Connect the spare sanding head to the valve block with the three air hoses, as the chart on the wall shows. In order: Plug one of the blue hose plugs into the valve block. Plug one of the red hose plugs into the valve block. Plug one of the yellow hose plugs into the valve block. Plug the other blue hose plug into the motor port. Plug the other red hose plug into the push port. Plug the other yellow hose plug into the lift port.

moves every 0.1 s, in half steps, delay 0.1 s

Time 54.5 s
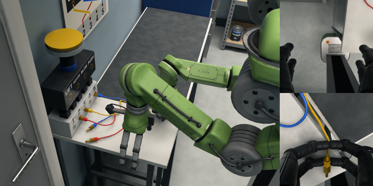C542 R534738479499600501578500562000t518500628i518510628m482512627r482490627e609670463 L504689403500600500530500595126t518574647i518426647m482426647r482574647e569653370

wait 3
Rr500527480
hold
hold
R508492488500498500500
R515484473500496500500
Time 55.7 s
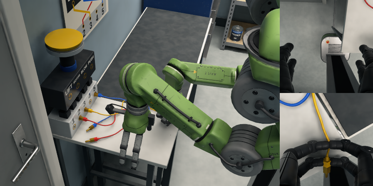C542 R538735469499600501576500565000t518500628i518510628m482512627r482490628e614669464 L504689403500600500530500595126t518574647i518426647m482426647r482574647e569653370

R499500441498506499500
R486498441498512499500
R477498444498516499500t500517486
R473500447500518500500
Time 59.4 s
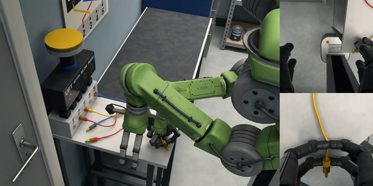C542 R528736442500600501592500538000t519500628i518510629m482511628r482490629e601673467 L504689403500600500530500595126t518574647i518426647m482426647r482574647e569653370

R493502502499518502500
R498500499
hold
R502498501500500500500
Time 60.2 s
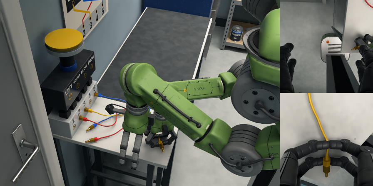C542 R526736443500600500597500525000t519500628i518510629m482511628r482489630e599674466 L504689403500600500530500595126t518574647i518426647m482426647r482574647e569653370

Rt500481504i500510502m500508502r500493500
Rt499482503i500513503m500508502r500493500
Rt500492501i500507502m500507502r500494501
Rt500499500m500502501r500498501
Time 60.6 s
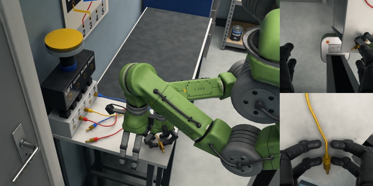C542 R526737442500600500597500525019t519482631i518517630m482517630r482483630e599674466 L504689403500600500530500595126t518574647i518426647m482426647r482574647e569653370

Rt500502500i500499500
Rr500501500
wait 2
R502498501m500499500
R498476506502500501500
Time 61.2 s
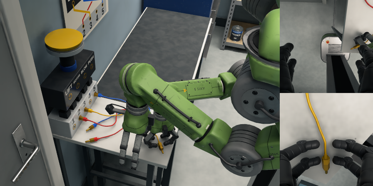C542 R526737442500600500597500525021t518481631i518518631m482519631r482481631e599674466 L504689403500600500530500595126t518574647i518426647m482426647r482574647e569653370

R493450515506496502500
R478450539513480504500
R458464568519458506500
R446478587522446510500
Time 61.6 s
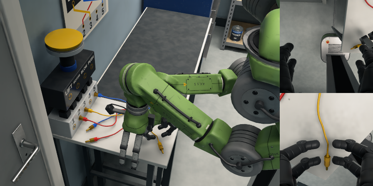C542 R522728449497600506594501535021t518481631i518518631m482518631r482481631e598672466 L504689403500600500530500595126t518574647i518426647m482426647r482574647e569653370

R442486592523442512500
R444492593522440516500
R444494591520440517500
R459508573516452516500
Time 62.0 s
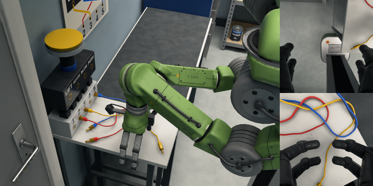C542 R509726468483597517571500571021t518481631i518518631m482518631r482481631e596670466 L504689403500600500530500595126t518574647i518426647m482426647r482574647e569653370

R473528550512466515500
R489540526507480511500
R502542507503492505500
R515530492
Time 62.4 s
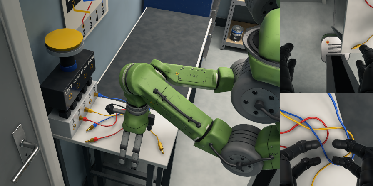C542 R504730477472594518554500584021t518481631i518518631m482518631r482481631e598673466 L504689403500600500530500595126t518574647i518426647m482426647r482574647e569653370

R527514482
R533504477
R537502477
R535500478
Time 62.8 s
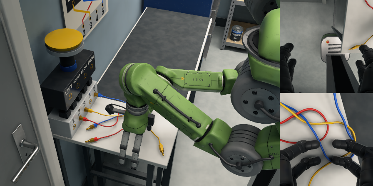C542 R509734474471594518554500584021t518481631i518518631m482518631r482481631e603673466 L504689403500600500530500595126t518574647i518426647m482426647r482574647e569653370

R532500479
R522500486m500501500
hold
hold
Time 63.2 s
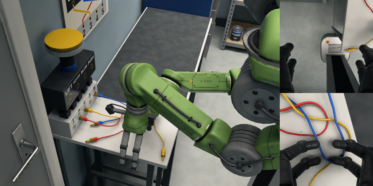C542 R515734470471594518554500584021t518481631i518518631m482518631r482481631e609672467 L504689403500600500530500595126t518574647i518426647m482426647r482574647e569653370

hold
Rm500501500
hold
R505484497499504497500
R505464497497508495500
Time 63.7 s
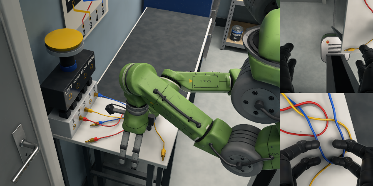C542 R515734470472594518554500584021t518481631i518518631m482519630r482481631e609672467 L504689403500600500530500595126t518574647i518426647m482426647r482574647e569653370

R494448500492530491500
R480442508489556488500
R470452509489576490500
R466468506488584492500
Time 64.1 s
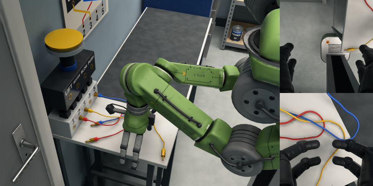C542 R513724471483597519575501566021t518481631i518518631m482519630r482481631e602671466 L504689403500600500530500595126t518574647i518426647m482426647r482574647e569653370

R465480503489588494500
R466486501489590494500m500499500
R465492499489590496500
R461494496489588501500
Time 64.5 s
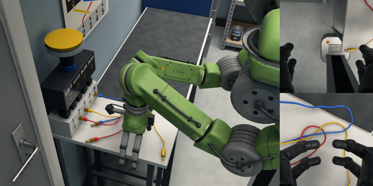C542 R506720471499599516600500507021t518481631i518518631m482519630r482481631e585669465 L504689403500600500530500595126t518574647i518426647m482426647r482574647e569653370

R458496492491588503500
R454500491491588503500
R449504489492588506500
R446506486494588506500
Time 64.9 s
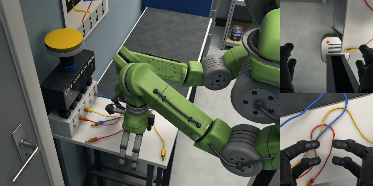C542 R496720470506600508583500445021t518481631i518518631m482518630r482481631e571669465 L504689403500600500530500595126t518574647i518426647m482426647r482574647e569653370

R441506482495588509500
R439508482495588509500
R442508483497578509500
R452506486497562508500
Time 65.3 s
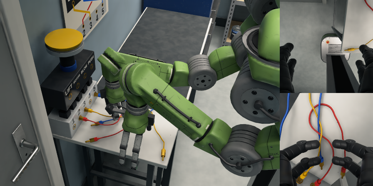C542 R483722466504600501534500406021t518481631i518518631m482518630r482481631e559669465 L504689403500600500530500595126t518574647i518426647m482426647r482574647e569653370

R472504490498538506500
hold
hold
hold
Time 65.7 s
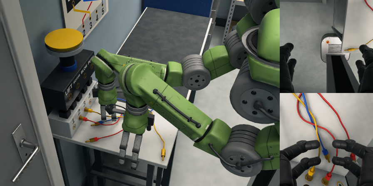C542 R478723464501600500511500401021t518481631i518518631m482518630r482481631e554669465 L504689403500600500530500595126t518574647i518426647m482426647r482574647e569653370

R492510497502500494500t500502500i500498500m500499500r500502500
R481524494501502490500t500501500i500499500r500501500
R483528494501504492500t500506497i500491496m500491496r500509496
R492526497499502496500t500502500i500498500m500498500r500502500
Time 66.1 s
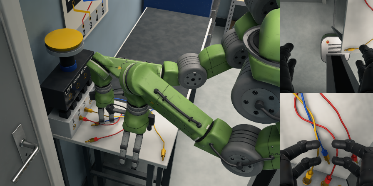C542 R476727463506600500510500401019t518483631i518517631m482517630r482482631e550667465 L504689403500600500530500595126t518574647i518426647m482426647r482574647e569653370

R500524500t500504498i500494497m500494498r500506497
R504522501t500509495i500486492m500487493r500514492
Rt500500499i500498500m500499500r500502500
R502502501t500504498i500492497m500492497r500508497
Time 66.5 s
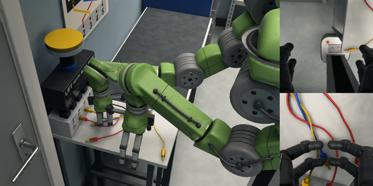C542 R475732463507600500510500400001t518490627i518507625m482507626r482492626e548667465 L504689403500600500530500595126t518574647i518426647m482426647r482574647e569653370

Rt500495504i500509506m500508505r500492506
Ri500507504m500506504r500491506
R502500501t500495503i500509504m500508504r500488506
R501502504t500494501i500509501m500508501r500486503
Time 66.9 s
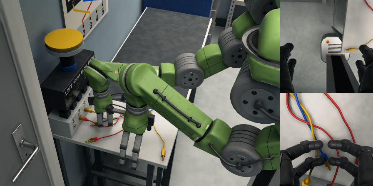C542 R475732463507600500510500400009t518487630i518512630m482512630r482487631e548667465 L504689403500600500530500595126t518574647i518426647m482426647r482574647e569653370

R499504508r500488501
R499506508m500505500
R498510506m500504501
R500514500m500503501r500498500
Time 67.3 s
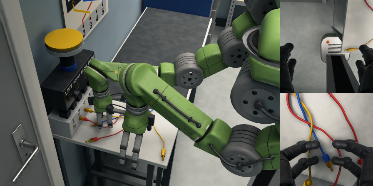C542 R475733464507600500510500400021t518482631i518519630m482518630r482476632e547667465 L504689403500600500530500595126t518574647i518426647m482426647r482574647e569653370

R502516494r500499500
R504516495r500501499
R503514499r500502500
R504510501r500502500
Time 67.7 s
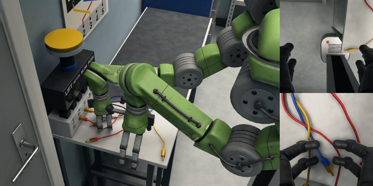C542 R474736464507600500510500400022t518481631i518519630m482519630r482476631e547668465 L504689403500600500530500595126t518574647i518426647m482426647r482574647e569653370

Ri500499500m500501500r500499500
Rt500502499i500496499m500496499r500503499
Rt500504498i500492497m500492497r500507497
Rt500505498i500492497m500492497r500508497
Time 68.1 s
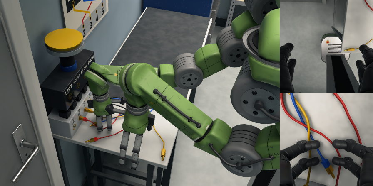C542 R474737464506600501510500400019t518482630i518517630m482517629r482479630e547668465 L504689403500600500530500595126t518574647i518426647m482426647r482574647e569653370

hold
Rt500502500i500498500m500498500r500501501
Ri500501501m500501502
Rt500500501i500502502r500498503
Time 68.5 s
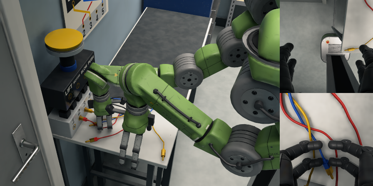C542 R474737464506600501510500400009t518487629i518511628m482512628r482485627e547668465 L504689403500600500530500595126t518574647i518426647m482426647r482574647e569653370

R504502499501500498500t500499501i500503502m500502502
R504498499t500496501i500505501m500505501r500496502
R502494501t500493501i500508501m500508502r500495502
R499492502499498496500t500493501i500508501m500508502r500495502
R495494503m500507502r500495502
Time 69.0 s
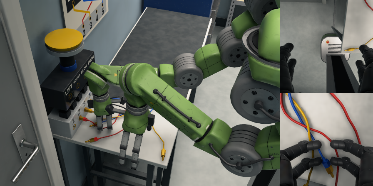C542 R474736464507600501510500400017t518483630i518516630m482516629r482482629e547668465 L504689403500600500530500595126t518574647i518426647m482426647r482574647e569653370

R491498501500496500500m500506501
R493502502500496500500
R497508501r500498500
R500508500
